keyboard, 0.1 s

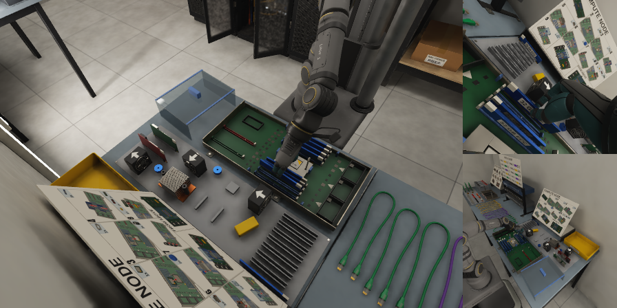R 103 622 374, -12 99 2, -65 -6 -75, 0, tips 13 33 104, 14 46 105, 5 38 52. Base. Camera 684, -4 81 58, 100 5 0

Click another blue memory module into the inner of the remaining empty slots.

> f3
